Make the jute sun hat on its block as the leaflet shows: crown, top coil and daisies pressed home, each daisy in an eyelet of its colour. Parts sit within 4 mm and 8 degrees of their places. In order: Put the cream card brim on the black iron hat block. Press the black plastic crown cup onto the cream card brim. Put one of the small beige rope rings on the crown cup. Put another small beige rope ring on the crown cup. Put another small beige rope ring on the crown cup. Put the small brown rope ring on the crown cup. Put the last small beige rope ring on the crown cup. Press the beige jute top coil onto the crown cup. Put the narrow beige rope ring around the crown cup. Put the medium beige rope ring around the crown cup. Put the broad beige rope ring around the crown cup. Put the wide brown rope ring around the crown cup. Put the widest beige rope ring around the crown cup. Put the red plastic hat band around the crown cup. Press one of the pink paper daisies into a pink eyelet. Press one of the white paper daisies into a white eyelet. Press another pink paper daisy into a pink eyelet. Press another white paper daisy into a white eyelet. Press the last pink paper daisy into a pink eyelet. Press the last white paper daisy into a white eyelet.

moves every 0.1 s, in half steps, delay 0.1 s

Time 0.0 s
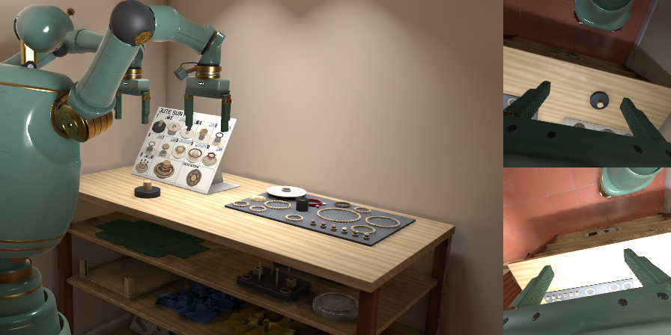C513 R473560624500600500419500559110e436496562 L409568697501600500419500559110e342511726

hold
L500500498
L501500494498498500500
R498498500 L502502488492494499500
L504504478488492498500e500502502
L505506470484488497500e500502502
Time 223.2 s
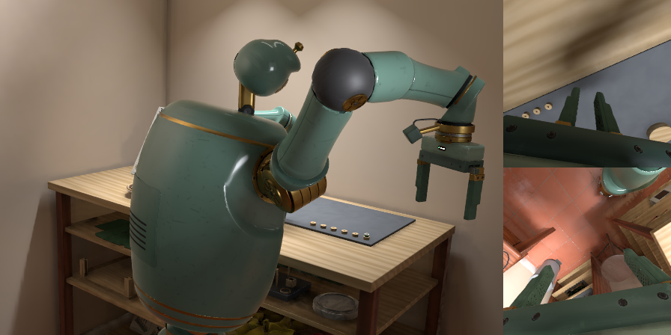C513 R593575508500600500453500588110e533514467 L532616682499600500472500596024e461566708

L596500441500488498500
L597498439500488498500
L597498439500490498500
L597498439500490498500
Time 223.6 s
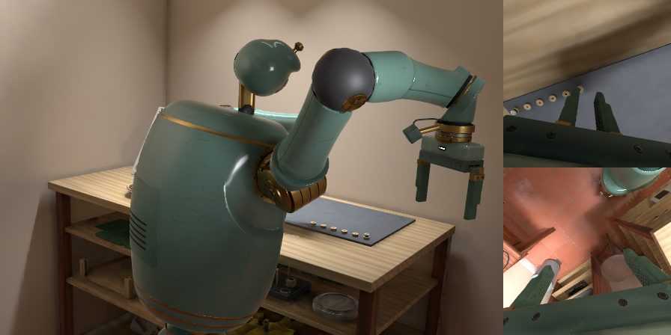C513 R593575508500600500453500588110e533514467 L550616670499600500465500594024e487565705

L597498439500490498500
L595500438500490498500
L595502438500490498500
L596508441501488496500
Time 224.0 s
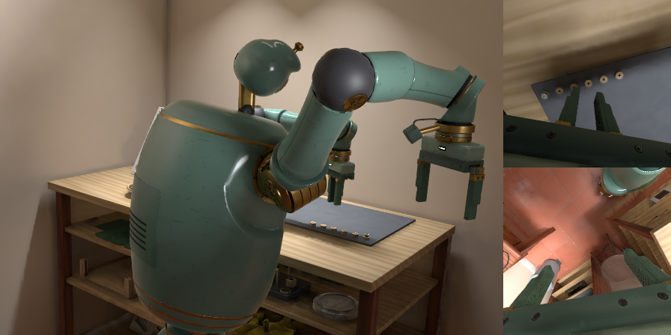C513 R593575508500600500453500588110e533514467 L570617657499600500458499591024e509563695

L592516444501486496500
L576536453
L555552465
L528538483
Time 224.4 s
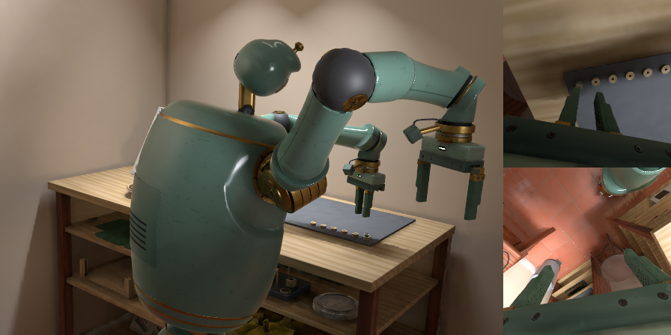C513 R593575508500600500453500588110e533514467 L587624647499600500452499588024e524568682

L509512498
hold
hold
L500500500500498500500
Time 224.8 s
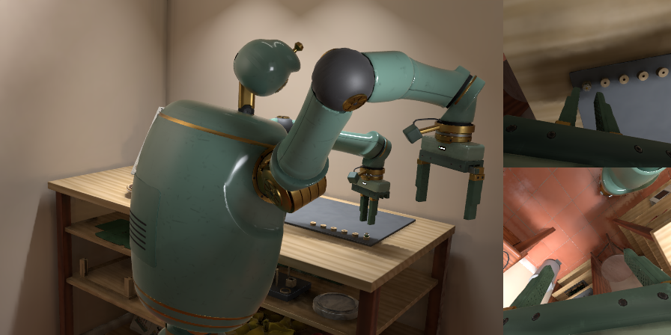C513 R593575508500600500453500588110e533514467 L588626646500600500452500588024e525569681

hold
L500512500
L498534502
L498546502
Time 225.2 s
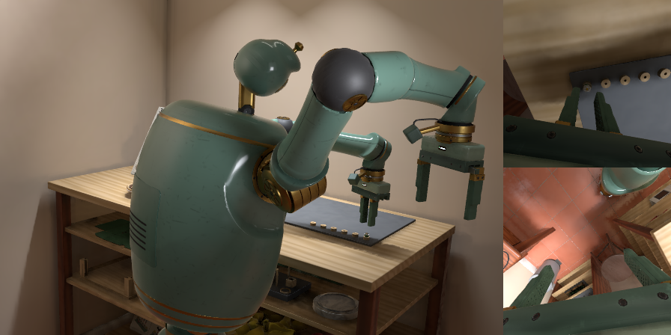C513 R593575508500600500453500588110e533514467 L588629646500600500451500587024e525571681

L498542502
L498528500
hold
hold
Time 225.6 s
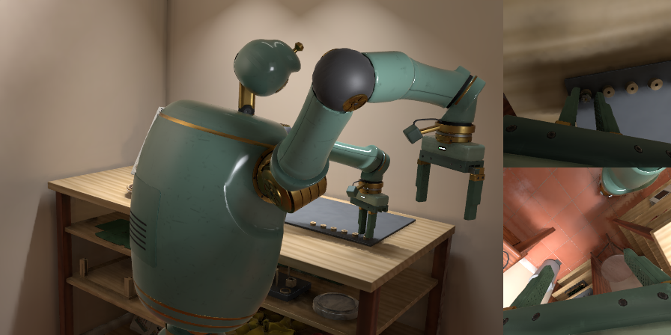C513 R593575508500600500453500588110e533514466 L588636646500600500451500587024e525575681

L500498500
L500498500498500500476
hold
hold
hold
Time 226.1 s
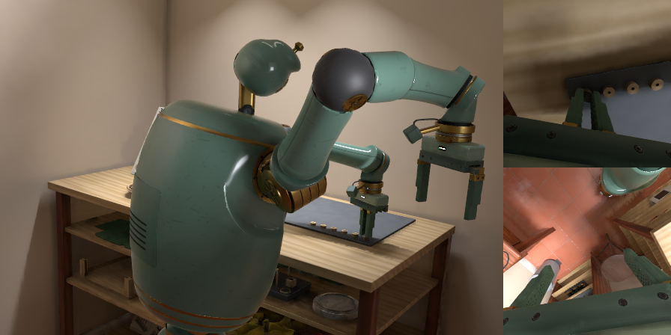C513 R593575508500600500453500588110e533514467 L588636646500600499451500587012e524575681

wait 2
L500478500
L498454502
L486428508e489462514
L468414517e477452526
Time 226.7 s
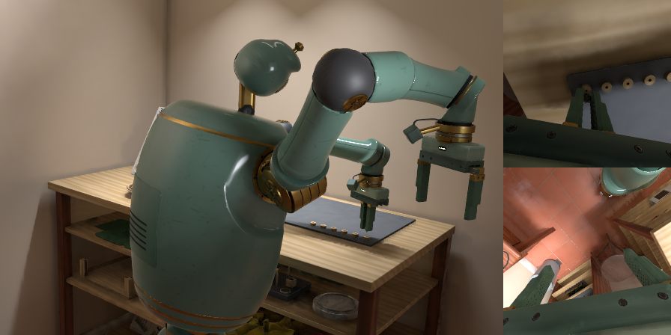C513 R593575508500600500453500588110e533514466 L587627647500600500451500587012e523570683

L443430532500498500500e453456544
L420456546500494502500e435470557
L409480554500494502500
L404494556500494502500
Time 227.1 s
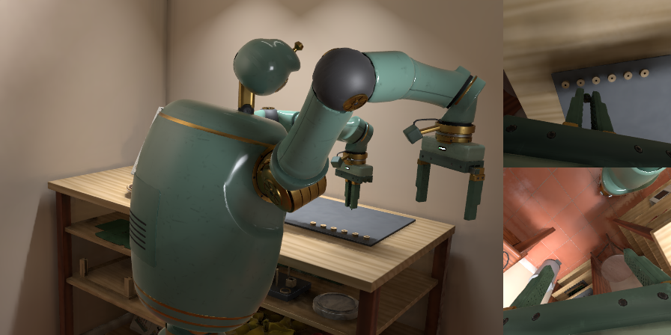C513 R593575508500600500453500588110e533514466 L572616656501600500449501586012e510563695

L404498556500494502500
L404500556502494502500
L404500556502494502500
L402500557500494502500
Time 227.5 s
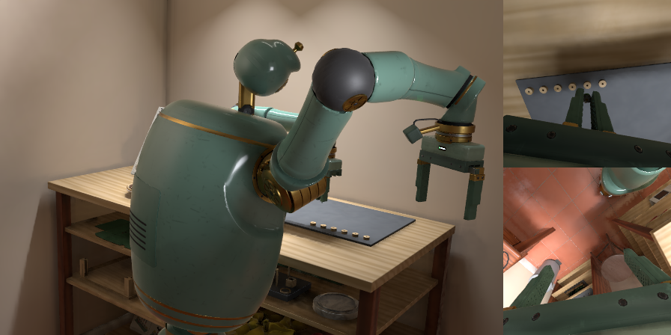C513 R593575508500600500453500588110e533514466 L551616668501600500445500584012e488563705

L402500557499494504500
L402500555500494502500
L403500553500494502500
L403500553
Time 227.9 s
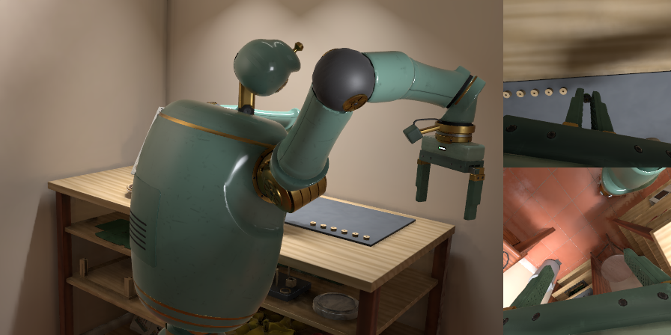C513 R593575508500600500453500588110e533514466 L531616680501600500441501581012e463564708

L403500553502496502500
L403500553502494502500
L401500551500494502500
L401500551500494502500
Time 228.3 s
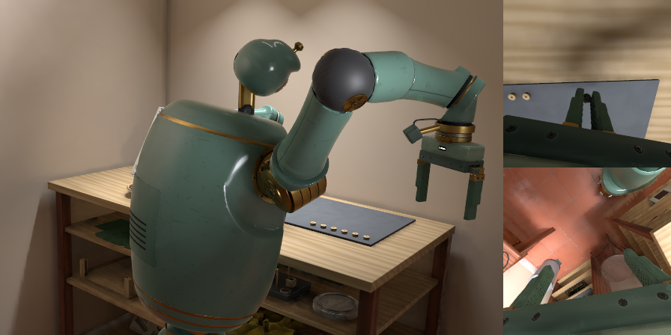C513 R593575508500600500453500588110e533514466 L510616691501600500439501579012e438566703

L399500551500494502500
L400500549500494502500
L400500549502494502500
L400500549502494502500e420512436
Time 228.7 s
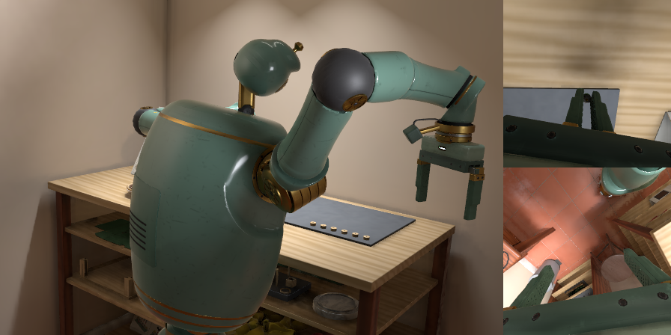C513 R593575508500600500453500588110e533514466 L489616702501600500435501576012e417568691

L400500549502494500500e429518434
L398500546500494502500e442518438
L396498546500494502500e454516443
L398500544502494502500e459516446
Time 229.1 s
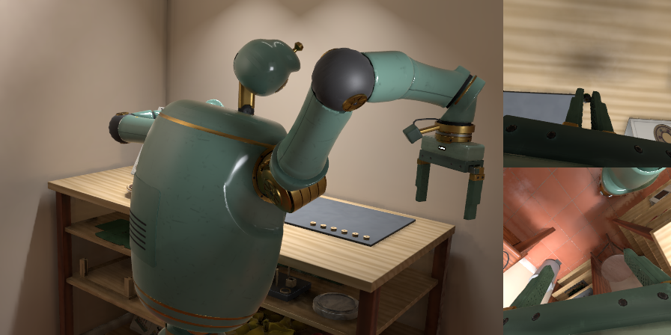C513 R593575508500600500453500588110e533514466 L467616712501600499432501573012e404572677

L398500544502494502500e465518449
L396500544500494502500e475516459
L395500542500494502500e479516461
L397498542502494500500e483512468
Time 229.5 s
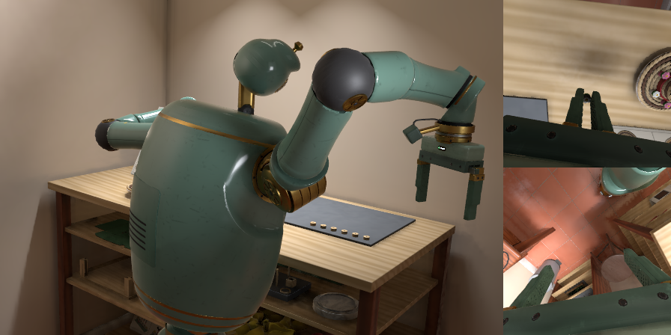C513 R593575508500600500453500588110e533514466 L442616722501600499428501570012e398576668

L396498544502494500500e490514478
L394500544502494502500e496518487
L394500544502494502500e501516496
L397500542502494502500e505516505
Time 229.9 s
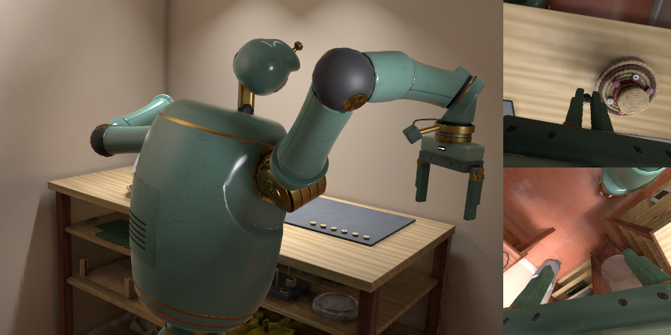C513 R593575508500600500453500588110e533514466 L423616730501600500426501567012e397579665

L401506539502494502500
L412514535
L447516523502498502500
L480514509
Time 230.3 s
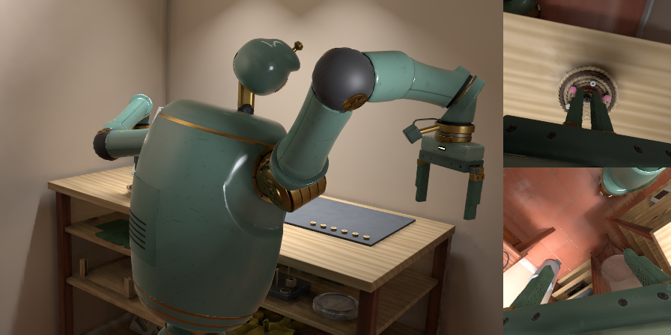C513 R593575508500600500453500588110e533514466 L406619737501600500424501565012e399582667

hold
hold
hold
L498518502
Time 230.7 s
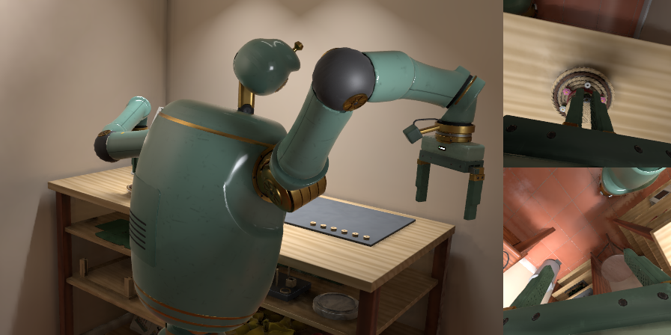C513 R593575508500600500453500588110e533514466 L406620737500600500424500565012e399583667

L498536502e508528501
L498542502e508532499
L498536500e508530499
L500526498
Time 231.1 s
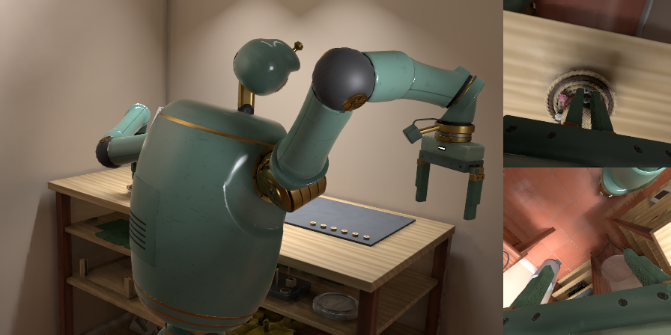C513 R593575508500600500453500588110e533514466 L405628737501600500424500565012e400589667

L500518500
L500514500
L500512500
hold
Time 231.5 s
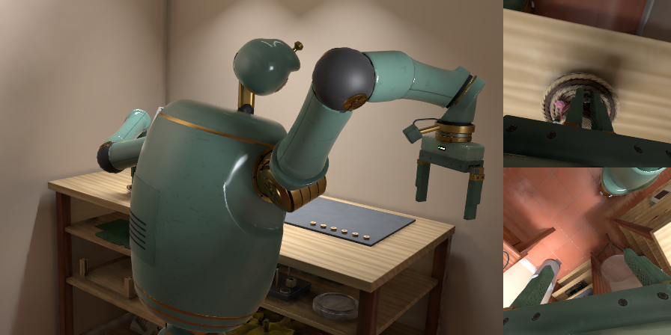C513 R593575508500600500453500588110e533514466 L405631737500600500424500565012e401591666

hold
L500498500
L500492500
hold
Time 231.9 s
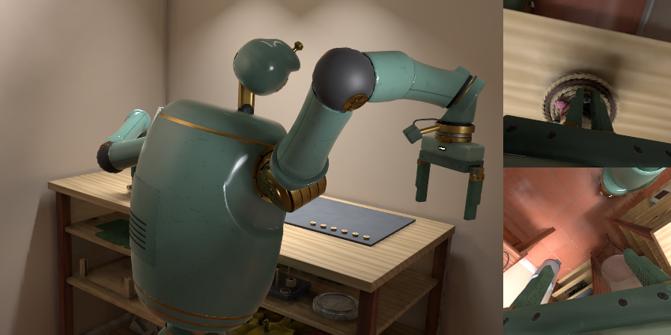C513 R593575508500600500453500588110e533514466 L405630737500600500424500565012e401591666

hold
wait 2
L500502500
L500506500500500500514
L498504500500500500509
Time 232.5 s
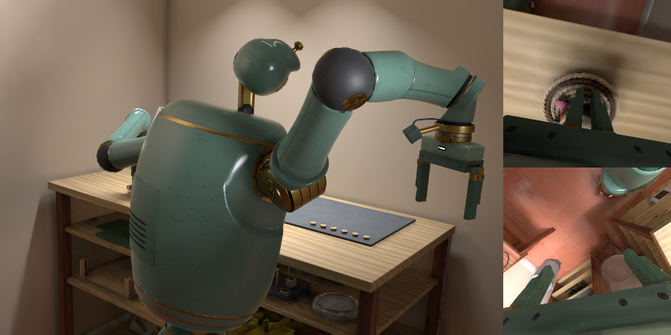C513 R593575508500600500453500588110e533514466 L405630737500600500424500565012e401591666

hold
hold
hold
L500492498
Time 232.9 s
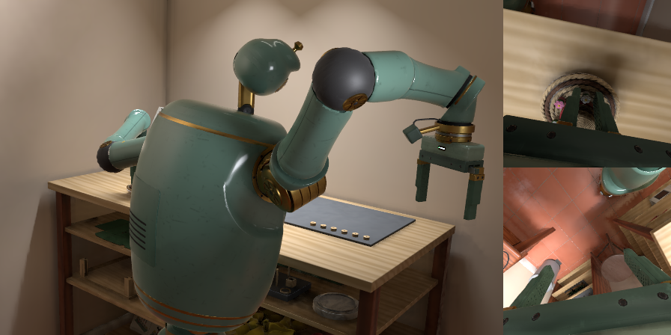C513 R593575508500600500453500588110e533514466 L405631737500600500424500565021e401591666

L498480498
L498460498e493476503
L498442500e493466507
Re498500502 L502430500e492454509
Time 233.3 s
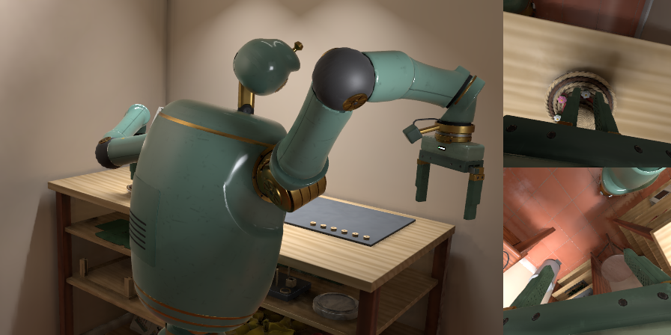C513 R593575508500600500453500588110e533514467 L405623737500600500424500565021e399586667

L506424503e495446515
L510424510e499438518
L517430517500500500540e504430523
L526440525500500500540
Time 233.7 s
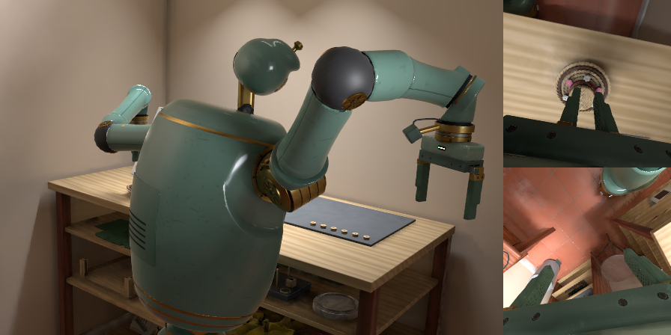C513 R593575508500600500453500588110e533514467 L407606739500600500424500565030e399573670

L526454525500500500540
L516476515500500500540
L503492505500500500540
hold
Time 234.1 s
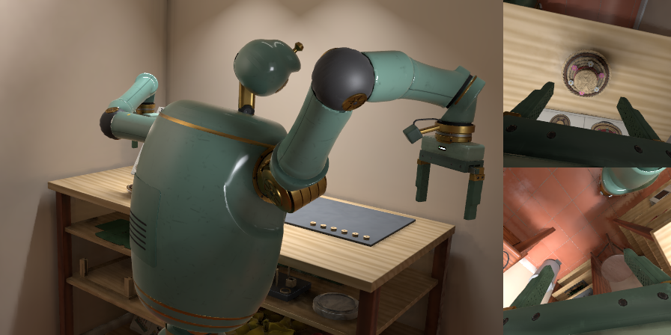C513 R593575508500600500453500588110e533514467 L411600742500600500424500565110e401567674

L500500500
hold
hold
hold
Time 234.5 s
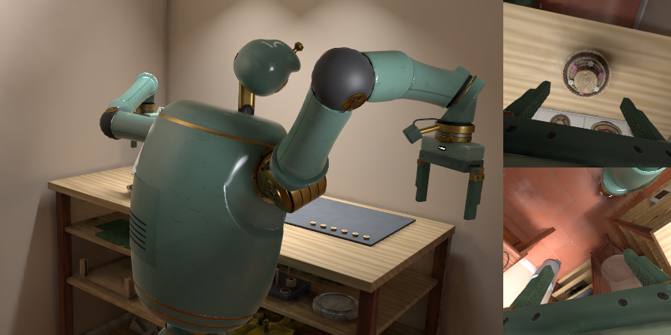C513 R593575508500600500453500588110e533514467 L411600743500600500424500565110e401567674

hold
hold
hold
hold
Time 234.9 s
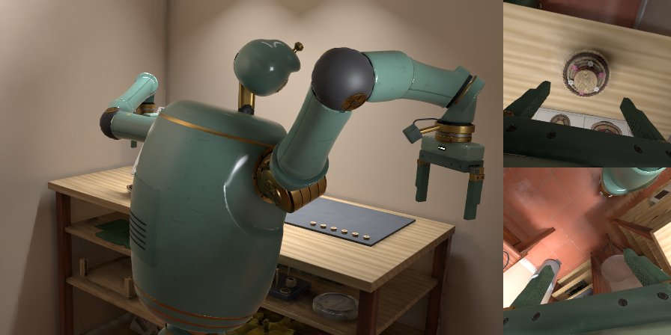C513 R593575508500600500453500588110e533514467 L411600743500600500424500565110e401567674

done
